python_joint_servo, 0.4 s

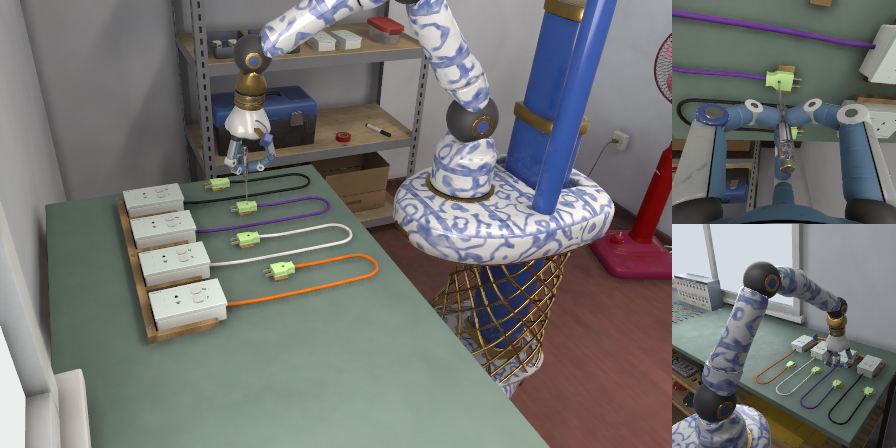R joints 10 26 -4 97 0 52 10, 540 -119 100, 8 -5 -100, 92 -39 10, 8, tips 0 -12 132, 10 5 132, -12 5 131. Torso joints 429. Base. Camera 831 964 686, -36 -76 -54, -92 40 5
arm.servo_j([0.171, 0.455, -0.071, 1.692, -0.002, 0.904, 0.173])
arm.gripper.move(0.008)
arm.move_thumb(0.000, -0.012, 0.132)
arm.move_index(0.010, 0.005, 0.132)
arm.move_middle(-0.012, 0.005, 0.131)
torso.move(0.429)
base.move(0.000, 0.000, 0.000)

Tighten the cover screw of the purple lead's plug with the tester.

arm.servo_j([0.168, 0.462, -0.070, 1.696, -0.002, 0.894, 0.176])
arm.gripper.move(0.000)
arm.move_thumb(-0.001, 0.001, 0.123)
arm.move_index(-0.008, -0.001, 0.117)
arm.move_middle(0.010, -0.006, 0.111)
